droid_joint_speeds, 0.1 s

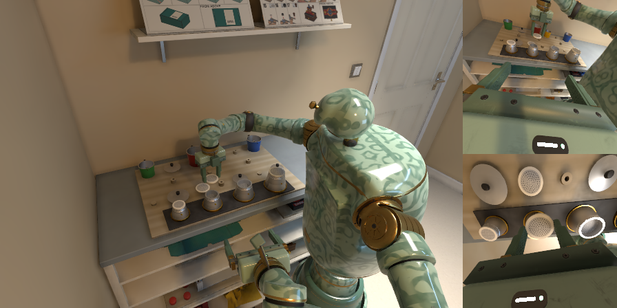R joints 91 44 -70 104 -142 134 -110, 495 -220 996, 0 -1 -100, -88 -47 1, 54. L joints 36 78 -22 128 -57 55 -69, 401 181 1089, 16 -94 -32, -98 -17 2, 110. Torso joints 280. Base. Camera 487 629 1637, -7 -84 -53, -100 8 0

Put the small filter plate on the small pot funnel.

[0.04, -0.25, -0.14, 0.00, 0.08, -0.15, 0.36, 0.60, 0.02, 0.00, 0.00, 0.01, -0.01, 0.00, 0.03, 0.00, -0.005, 0.000, 0.000, 0.00]
